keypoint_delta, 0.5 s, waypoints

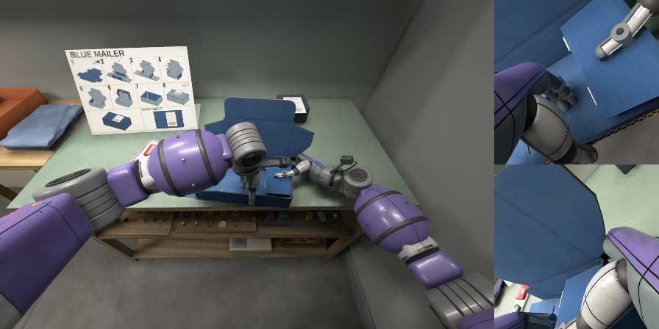R 89 454 375, -99 12 -9, -6 25 97, 73, tips 16 3 124, 21 91 126, 4 92 125, -12 92 121. L 11 483 291, -2 92 -39, -2 -39 -92, 61, tips 17 -19 126, 20 -96 125, 4 -95 126, -12 -96 122. Base. Head 0 50. Camera 519, 0 77 64, 100 0 0

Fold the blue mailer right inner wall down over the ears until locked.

R500504500501498494500502503t498500500i500499500m499498499r500497500 L499490480498531538507499562t500503500i500496500m500496500r500496500 B500500500
